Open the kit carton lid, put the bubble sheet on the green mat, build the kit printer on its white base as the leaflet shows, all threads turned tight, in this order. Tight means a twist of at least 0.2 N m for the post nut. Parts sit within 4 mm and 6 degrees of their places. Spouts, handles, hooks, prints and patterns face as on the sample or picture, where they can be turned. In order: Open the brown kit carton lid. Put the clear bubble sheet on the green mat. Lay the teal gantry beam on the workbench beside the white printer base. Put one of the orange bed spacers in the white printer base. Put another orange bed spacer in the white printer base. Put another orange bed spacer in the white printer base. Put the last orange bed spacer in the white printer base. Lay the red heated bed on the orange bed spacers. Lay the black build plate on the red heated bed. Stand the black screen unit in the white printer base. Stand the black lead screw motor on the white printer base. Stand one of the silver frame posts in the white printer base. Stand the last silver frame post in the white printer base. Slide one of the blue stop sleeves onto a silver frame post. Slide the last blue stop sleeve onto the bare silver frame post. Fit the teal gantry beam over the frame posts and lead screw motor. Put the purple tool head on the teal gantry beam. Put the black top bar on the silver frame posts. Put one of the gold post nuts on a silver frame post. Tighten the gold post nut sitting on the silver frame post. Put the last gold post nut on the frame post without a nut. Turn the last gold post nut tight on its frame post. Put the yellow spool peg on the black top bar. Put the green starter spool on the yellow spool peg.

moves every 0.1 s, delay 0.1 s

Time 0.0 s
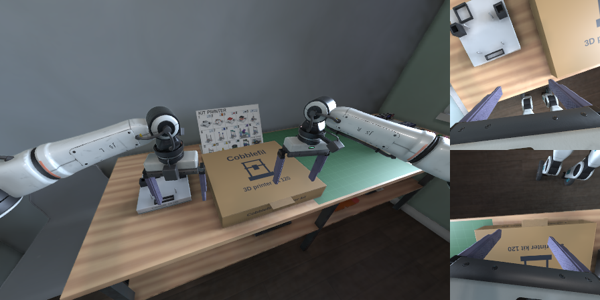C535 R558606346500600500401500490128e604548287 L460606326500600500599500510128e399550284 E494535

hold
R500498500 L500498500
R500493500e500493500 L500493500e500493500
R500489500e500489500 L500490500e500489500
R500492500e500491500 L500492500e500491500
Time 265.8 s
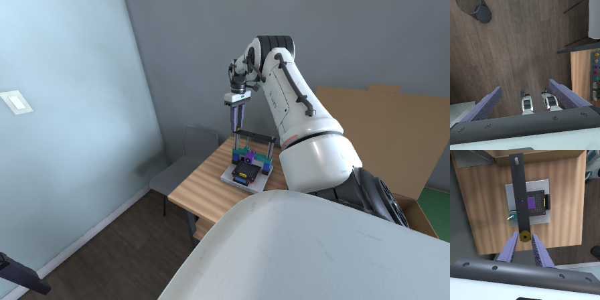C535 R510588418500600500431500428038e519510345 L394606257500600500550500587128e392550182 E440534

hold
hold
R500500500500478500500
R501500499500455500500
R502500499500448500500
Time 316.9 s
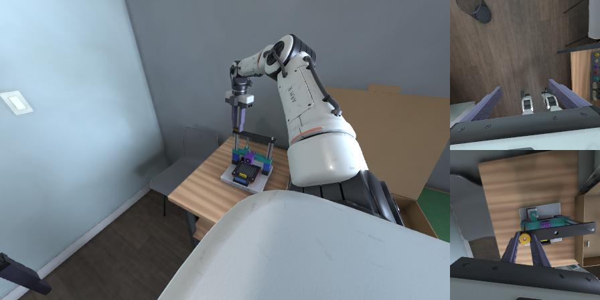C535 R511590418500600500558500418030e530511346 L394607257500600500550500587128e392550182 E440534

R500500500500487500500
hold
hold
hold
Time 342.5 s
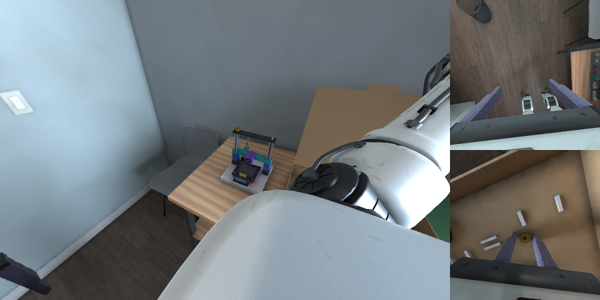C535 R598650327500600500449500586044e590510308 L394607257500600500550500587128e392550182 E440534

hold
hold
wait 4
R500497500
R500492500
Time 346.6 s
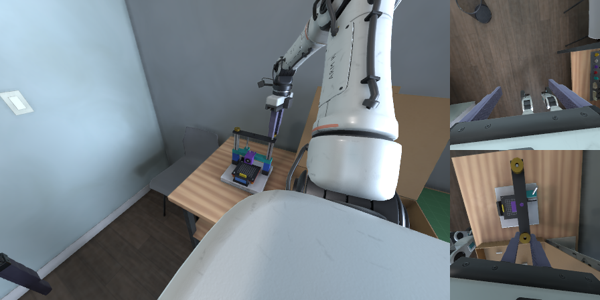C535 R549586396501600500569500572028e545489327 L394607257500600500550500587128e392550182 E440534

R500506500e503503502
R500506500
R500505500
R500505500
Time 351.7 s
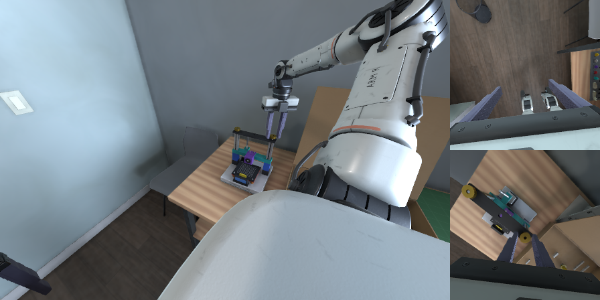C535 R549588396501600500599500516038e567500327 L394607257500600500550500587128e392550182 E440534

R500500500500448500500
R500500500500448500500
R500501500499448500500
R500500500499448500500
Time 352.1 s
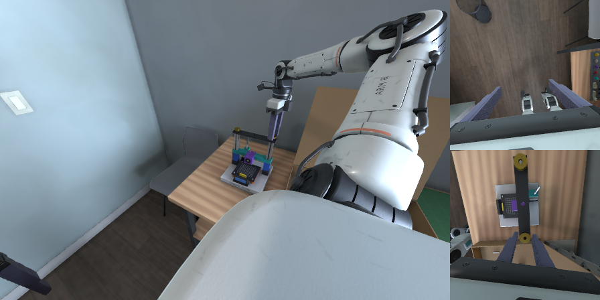C535 R549588396501600500557500582038e573506327 L394607257500600500550500587128e392550182 E440534

R500500500499448500500
R500500500500448500500
R500500500500447500500
R501500499499447500500
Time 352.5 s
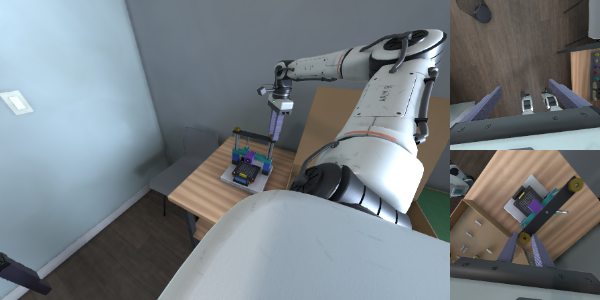C535 R549588396500600500481500598038e576511327 L394607257500600500550500587128e392550182 E440534

R500501500499448500500
R500501500500452500500
R500500500500470500500
hold
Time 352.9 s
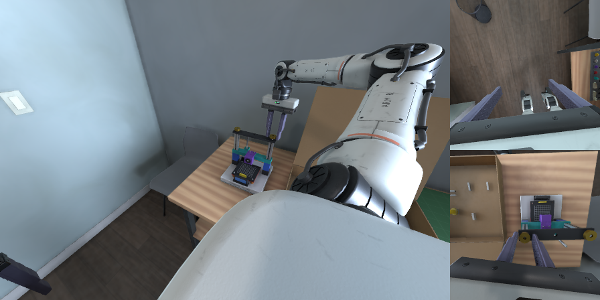C535 R549588396500600500417500556038e579515327 L394607257500600500550500587128e392550182 E440534

R500500500500499500500
R500500500500500500480
hold
hold
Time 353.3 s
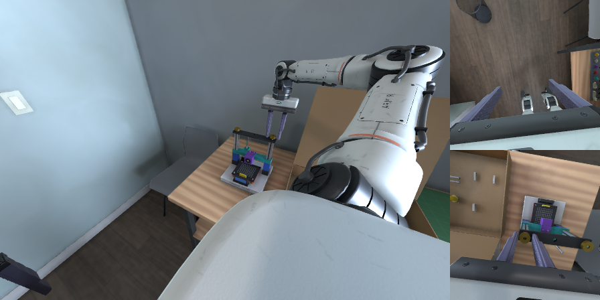C535 R549588396500600500412500548038e579516328 L394607257500600500550500587128e392550182 E440534

hold
hold
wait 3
R500500500500522500500
R500500500500545500500
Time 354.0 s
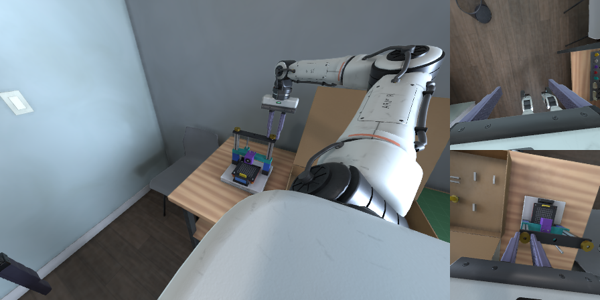C535 R549588396500600500412500548029e579516328 L394607257500600500550500587128e392550182 E440534

R500500500500552500500
R500500500500552500500
R500500500500552500500
R500500500500553500500
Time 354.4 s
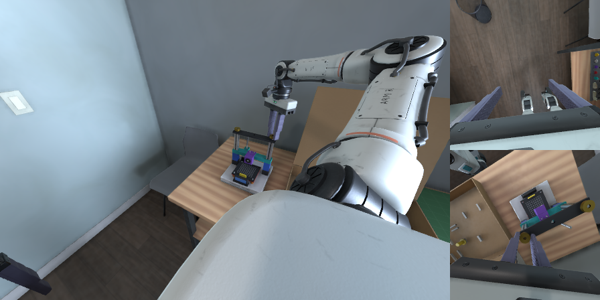C535 R549588396500600500467500594029e577512327 L394607257500600500550500587128e392550182 E440534

R500500500500553499500
R500500500500552499500
R501500500500552500500
R501500500501553500500
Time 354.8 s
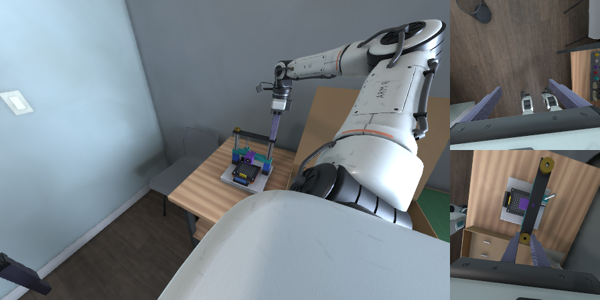C535 R549588396501600499545500589029e574507327 L394607257500600500550500587128e392550182 E440534

R500500500501553499500
R500500500500552499500
R500500500500552499500
R501500500500552499500
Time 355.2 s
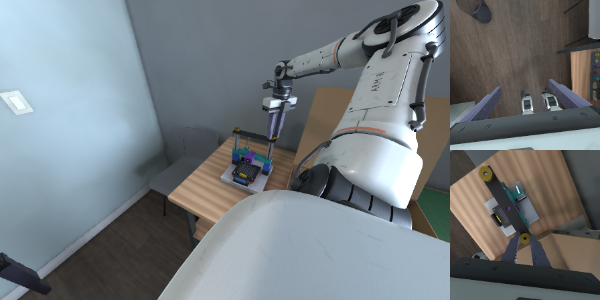C535 R549588396500600499596500529029e569502327 L394607257500600500550500587128e392550183 E440534

R501500500500552499500
R501500500500553499500
R500500500500553499500
R500500499500552499500
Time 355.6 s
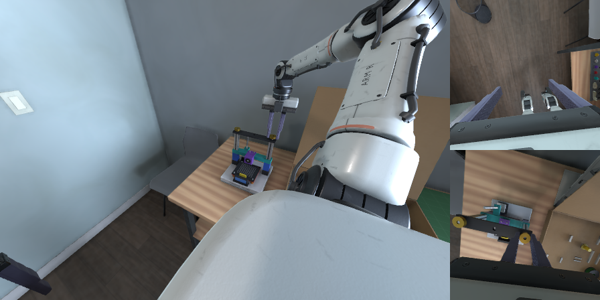C535 R549588396500600500582500442029e561496327 L394607257500600500550500587128e392550182 E440534

R500500499500552499500
R500500500500552499500
R500500500500552499500
R500500500500552500500e474492503
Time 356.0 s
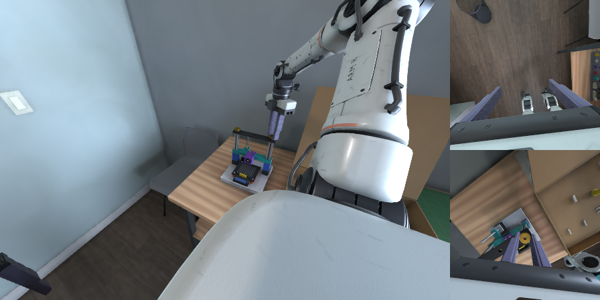C535 R549588396500600500525500403029e554492327 L394607257500600500550500587128e392550182 E440534

R500500500500552500500
R500500500500552500500
R500500500500553500500
R500500500500549500510
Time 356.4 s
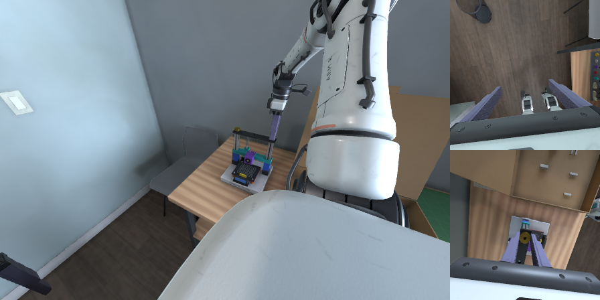C535 R549588396500600500439500421029e541489329 L394607257500600500550500587128e392550182 E440534

R500500500500530500500
hold
hold
hold
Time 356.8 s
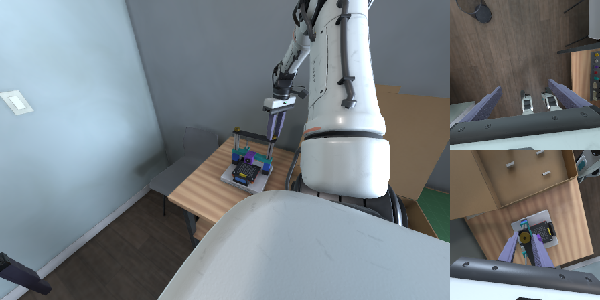C535 R549588396500600500414500448039e537489329 L394607257500600500550500587128e392550182 E440534

hold
R500500500500478500500
R500500500499455500500
R500501500499448500500
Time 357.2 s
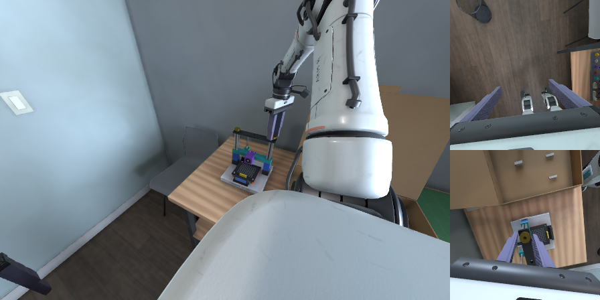C535 R549588396500600500429500430039e539489329 L394607257500600500550500587128e392550182 E440534

R500501500500448500500
R500500500500448500500
R500499500500448500500
R500500500500448500500
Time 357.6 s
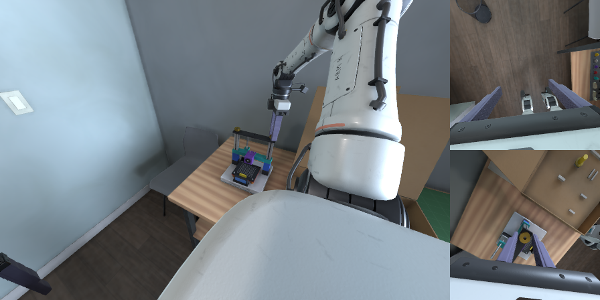C535 R549588396501600500502500400039e549491328 L394607257500600500550500587128e392550182 E440534

R500501500500448500500
R500500500499447500500
R500500500499447500500
R500500500500448501500
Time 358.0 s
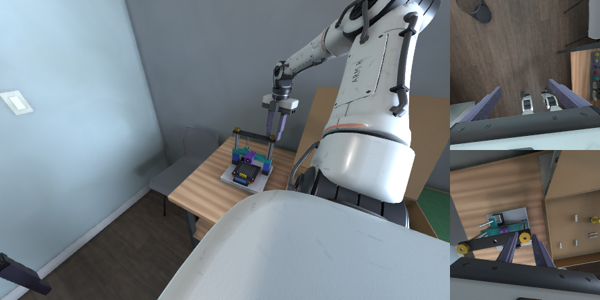C535 R549588396501600499580499440039e561496327 L394607257500600500550500587128e392550182 E440534

R500500500500448501500
R500500500500448500500
R500500500500448500500
R500501500499448500500
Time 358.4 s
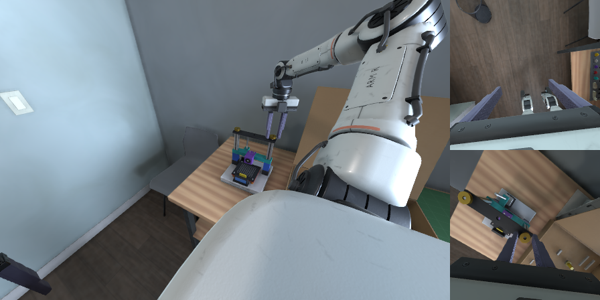C535 R549588396500600500600500506039e566499327 L394607257500600500550500587128e392550182 E440534

R500500500499448500500
R500500500500448500500
R500500500500448500500
R500500500500448500500
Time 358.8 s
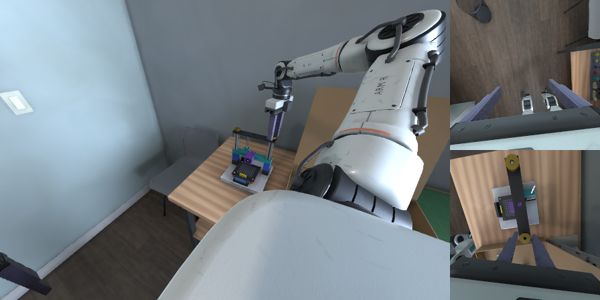C535 R549589396501600500565500576039e572505327 L394607257500600500550500587128e392550182 E440534

R500500500499448500500
R500500499499447500500
R500500500499447501500
R500500500500448500500
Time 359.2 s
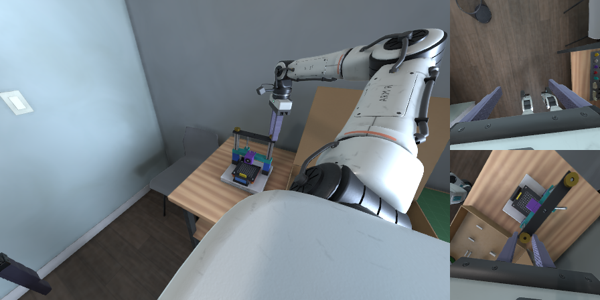C535 R549588396500600500490500599039e576510327 L394607257500600500550500587128e392550182 E440534

R500500500500448500500
R500501500499448500500
R500501500499451500500
R500500500500470500500
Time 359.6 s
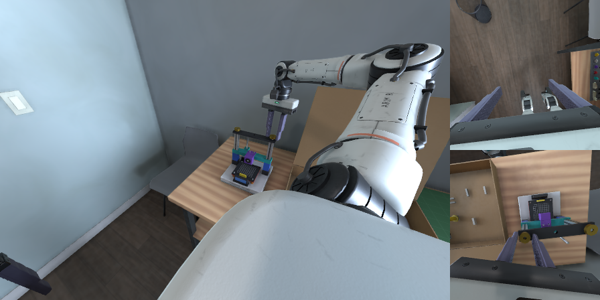C535 R549589396500600500422501563039e578515328 L394607257500600500550500587128e392550182 E440534

R500500500500490500500
hold
R500500500500500500479
hold
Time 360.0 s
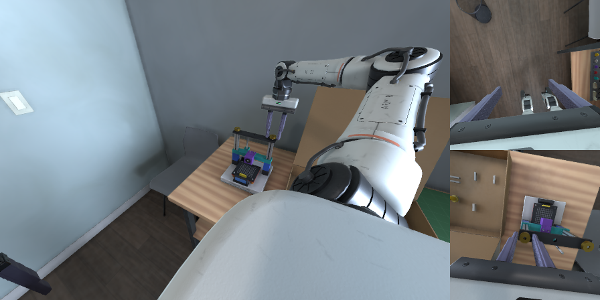C535 R549589396500600499412501548039e579516328 L394607257500600500550500587128e392550182 E440534

hold
hold
hold
hold
R500500500500523500500
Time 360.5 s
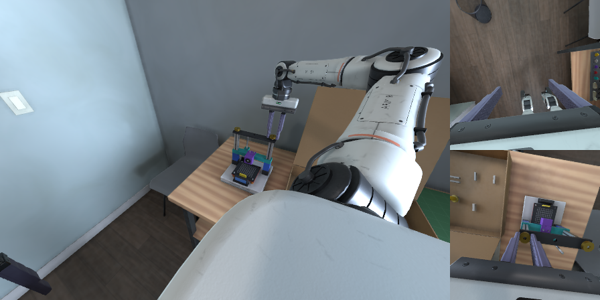C535 R549589396500600500412501548029e579516328 L394607257500600500550500587128e392550182 E440534

R500500500500545500500
R500500500500552500500
R500500500501552499500
R500500500501552499500
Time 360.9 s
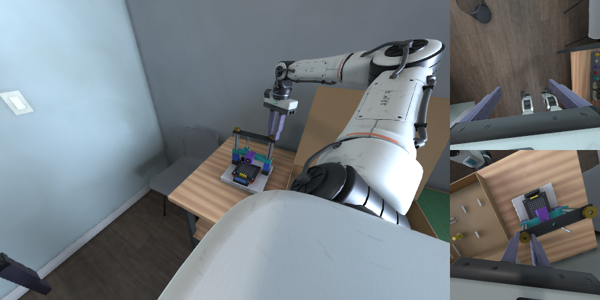C535 R549589396500600499458501591029e578514328 L394607257500600500550500587128e392550182 E440534

R500500500500550500500
R500500500500538500500
R500500500500524500500
R500500500500518500500
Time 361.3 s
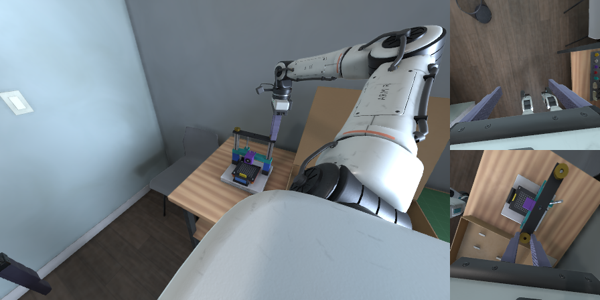C535 R549589396501600499525500597029e575509327 L394607257500600500550500587128e392550182 E440534

R500500500500518500500
R500500500500517500500
R500500500500519500500
R500500500501532500500
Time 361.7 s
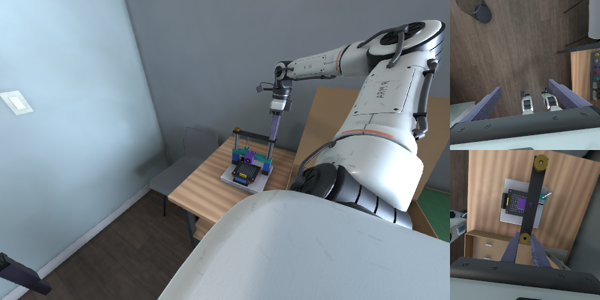C535 R549589396500600499547500588029e574508327 L394607257500600500550500587128e392550182 E440534

R500500500501546500500
R500500500500551500500
R500500500500552499500
R500500500500552499500
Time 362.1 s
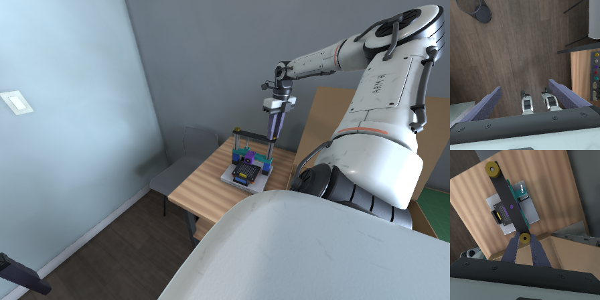C535 R549589396500600499592500538029e571504327 L394607257500600500550500587128e392550182 E440534

R500500500501552499500
R500500500501553499500
R501500500500553499500
R501500500500552500500
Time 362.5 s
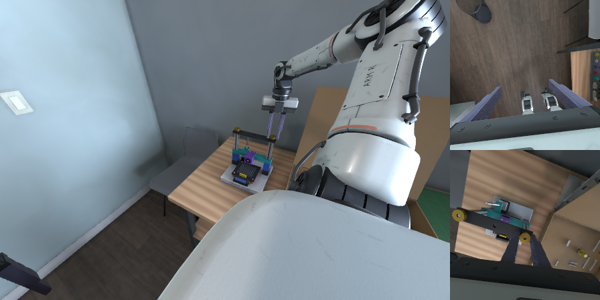C535 R549589396500600500592500460029e565498327 L394607257500600500550500587128e392550183 E440534

R501500500500552499500
R500500500500552499500
R500500499500552499500
R500500499500553499500
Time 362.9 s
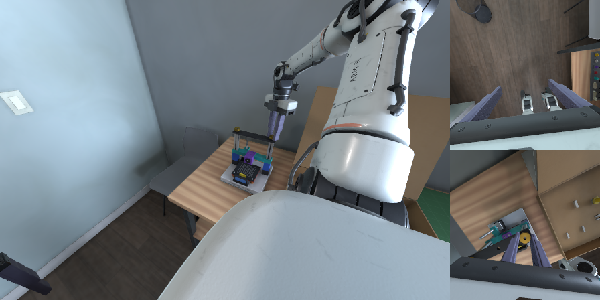C535 R549589396500600500525500403029e555492327 L394607257500600500550500587128e392550182 E440534

R500500500500553500500
R500500500500552500500
R500500500500549500500
R500500500500537500500
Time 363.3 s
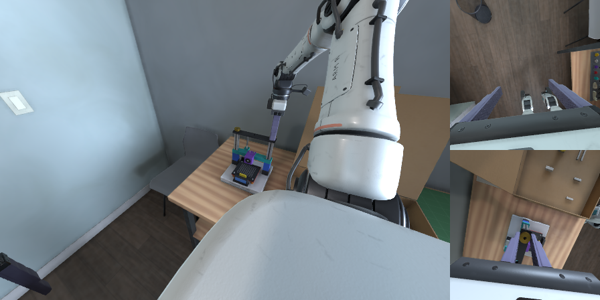C535 R549589396500600500449500414029e545490328 L394607257500600500550500587128e392550182 E440534

R500500500500524500500
R500500500500518500500
R500500500500517500500
R500500500500517500500
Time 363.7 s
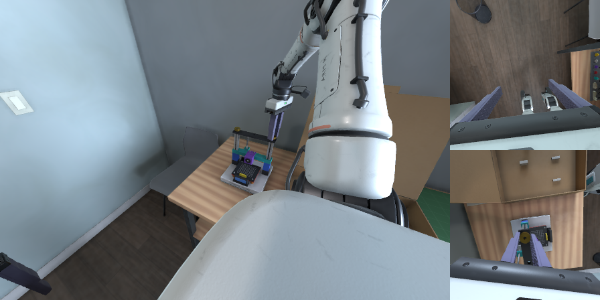C535 R549589396500600500426500433029e542489329 L394607257500600500550500587128e392550182 E440534

R500500500500516500510
R500500500500510500500
hold
hold
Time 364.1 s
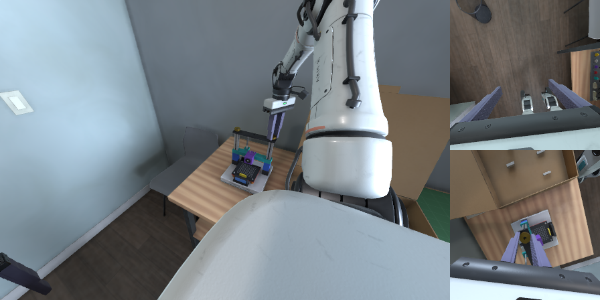C535 R549589396500600500415500448029e539489329 L394607257500600500550500587128e392550182 E440534

hold
hold
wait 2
R500500500499478500500
R500500500499455500500
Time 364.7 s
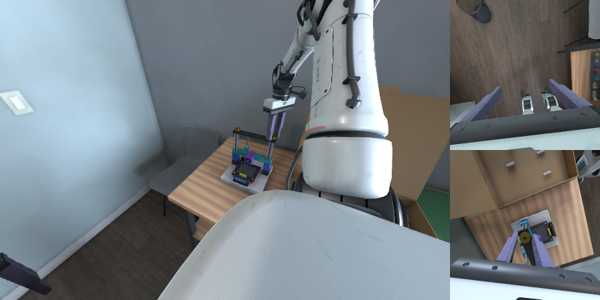C535 R549589396500600500415500448039e539489329 L394607257500600500550500587128e392550182 E440534

R500500500500448500500
R500500500500448500500
R500500500500448500500
R500500500500448500500
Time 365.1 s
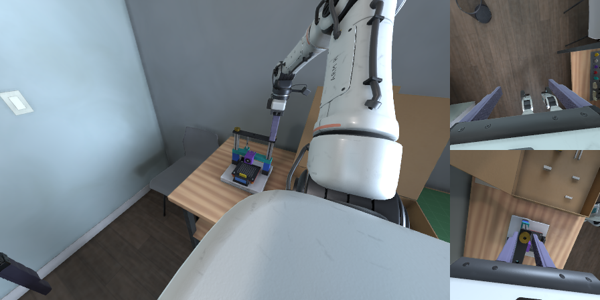C535 R549589396501600500472500404039e548491328 L394607257500600500550500587128e392550182 E440534

R500500500500448500500
R500500500500448501500
R500500500499448500500
R500500500500448500500
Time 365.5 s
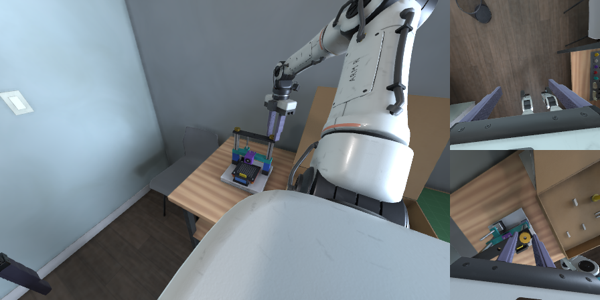C535 R549589396500600500550500413039e558494327 L394607257500600500550500587128e392550182 E440534

R500500500500448500500
R500500500500448500500
R500500500499447500500
R500500500499447500500
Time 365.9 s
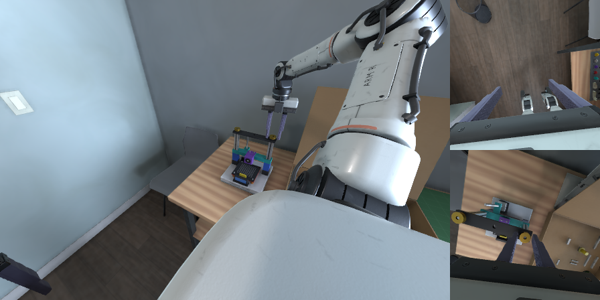C535 R549589396501600500597499476039e566499327 L394607257500600500550500587128e392550182 E440534

R500500500500448500500
R500500500500448501500
R500500500500448500500
R500501500500448500500
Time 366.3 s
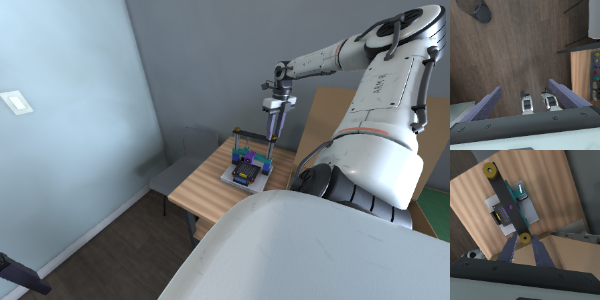C535 R549589396500600500585500553039e572505327 L394607257500600500550500587128e392550182 E440534

R500500500499448500500
R500500500499448500500
R500500500500448500500
R500501500500447500500
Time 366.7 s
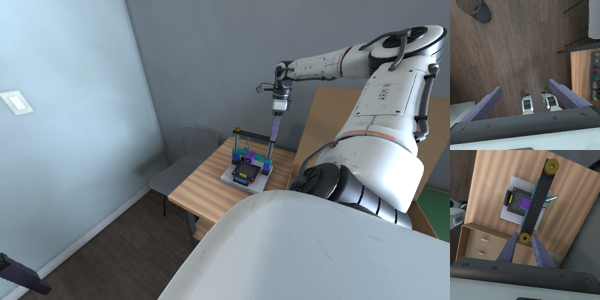C535 R549589396500600500511500599039e577511327 L394607257500600500550500587128e392550182 E440534

R500500500499447500500
R500500500499448500500
R500500500500448500500
R501500500500451500500
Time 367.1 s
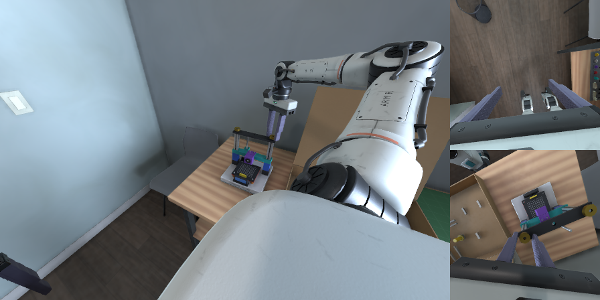C535 R549589396500600499444501583039e578515328 L394607257500600500550500587128e392550182 E440534

R500500499500470500500
R500500500500490500500
hold
R500500500500500500479
